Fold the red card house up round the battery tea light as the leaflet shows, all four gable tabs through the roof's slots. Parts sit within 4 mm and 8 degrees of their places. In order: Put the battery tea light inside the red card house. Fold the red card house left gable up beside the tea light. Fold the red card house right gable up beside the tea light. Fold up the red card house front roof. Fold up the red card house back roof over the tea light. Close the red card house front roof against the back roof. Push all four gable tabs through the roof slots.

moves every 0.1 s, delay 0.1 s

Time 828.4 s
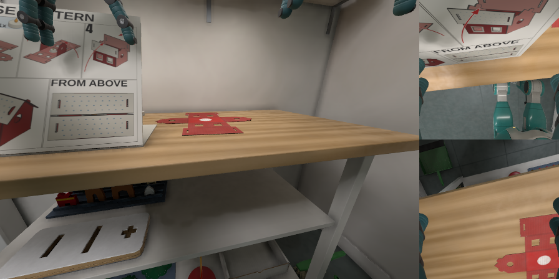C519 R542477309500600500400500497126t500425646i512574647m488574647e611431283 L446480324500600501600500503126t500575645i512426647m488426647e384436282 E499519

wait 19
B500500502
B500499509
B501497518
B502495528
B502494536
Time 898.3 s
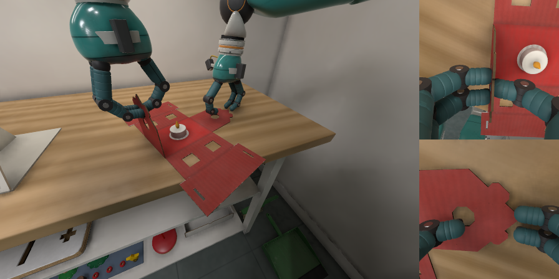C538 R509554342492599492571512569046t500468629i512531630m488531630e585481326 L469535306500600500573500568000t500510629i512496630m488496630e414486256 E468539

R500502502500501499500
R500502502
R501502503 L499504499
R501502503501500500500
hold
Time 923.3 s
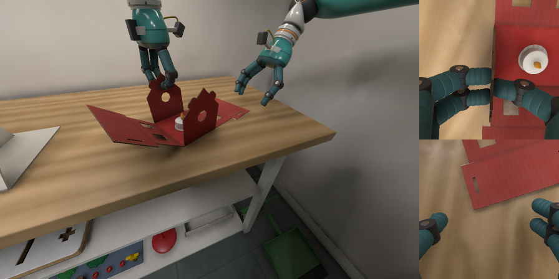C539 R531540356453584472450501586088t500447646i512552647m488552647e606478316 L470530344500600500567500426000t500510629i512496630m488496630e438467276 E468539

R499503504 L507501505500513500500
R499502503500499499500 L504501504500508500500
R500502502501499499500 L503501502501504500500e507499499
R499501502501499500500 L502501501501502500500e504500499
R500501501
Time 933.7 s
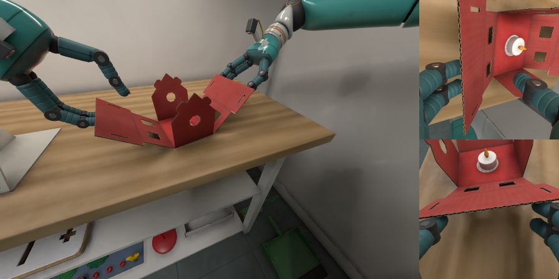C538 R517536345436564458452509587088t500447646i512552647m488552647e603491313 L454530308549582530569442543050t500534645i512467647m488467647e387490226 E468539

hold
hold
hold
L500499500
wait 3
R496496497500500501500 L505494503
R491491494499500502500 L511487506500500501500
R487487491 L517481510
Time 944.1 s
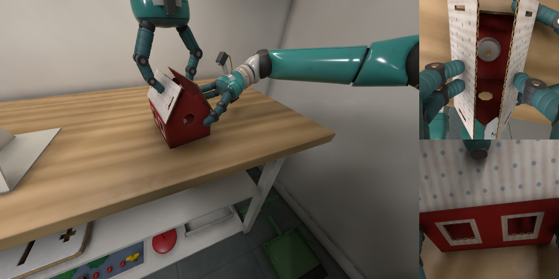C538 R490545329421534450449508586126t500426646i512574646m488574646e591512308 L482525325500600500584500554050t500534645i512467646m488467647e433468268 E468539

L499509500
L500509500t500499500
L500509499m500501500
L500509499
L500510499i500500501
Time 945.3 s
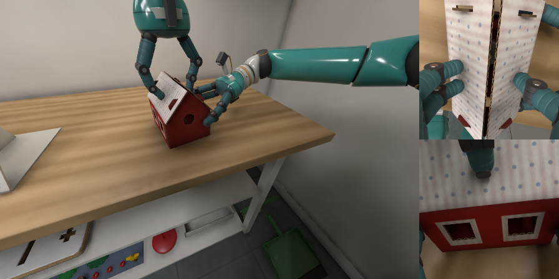C538 R490545329421534449449508586126t500425646i512574646m488575646e591512308 L481529325500600500584500554055t500536645i512464647m488465646e433470268 E468539

Rt500499499i500502499m500502499 Lt500513499i500487499m500487499
Rt500498498i500503498m500503498 L500496499t500503500i500496500m500496500
Rt500496498i500504498m500504498 L500489499t500498500i500501500
R503499502t500487492i500512493m500512493 L500481500i500503500m500502501
R516495510t500486491i500513491m500513491 L497470499m500502500
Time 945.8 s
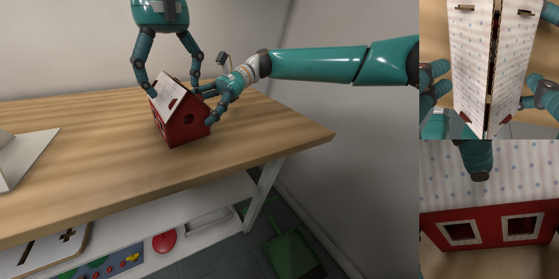C538 R490545329421534449449508586126t500421643i512579644m488579644e591512308 L481526325500600500584500554078t500548645i512452647m488453646e433469268 E468539

R529490518 L491463495
R534483520m500505496 L481467487
R532478520e513481505 L472475482
R526476517e511481505 L470484481
R520478513e508484504 L473489484
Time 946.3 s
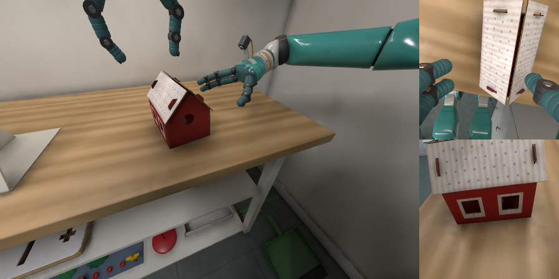C538 R506537338421535450449508586126t500408635i512590636m488590636e597506309 L472509319500600500584500554076t500547645i512454647m488455646e423461265 E468539

R515484509 L481492488e482501491
R510489506500499501500 L488495492
R505494503 L495498496
R501498501
L500500500
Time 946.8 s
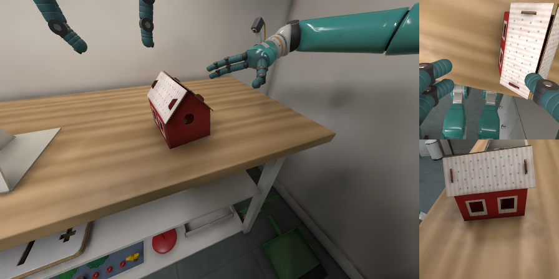C538 R512530342421534449448508585126t500408635i512591636m488590636e600501310 L464506314500600500584500554076t500547645i512454647m488455646e414460260 E468539

hold
hold
hold
hold
hold
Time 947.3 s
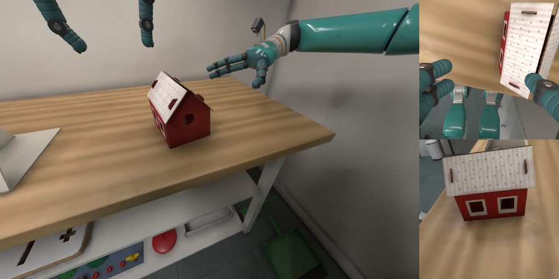C538 R512530342421534449448508585126t500408635i512591636m488590636e600501310 L464506314500600500584500554076t500547645i512454647m488455646e414460260 E468539

hold
hold
hold
hold
hold
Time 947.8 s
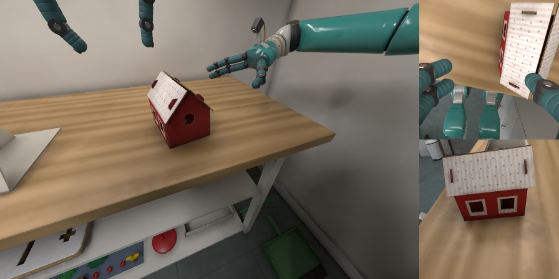C538 R511530342421534449448508585126t500408635i512591636m488590636e599501310 L464506314500600500584500554076t500547645i512454647m488455646e414460260 E468539

done
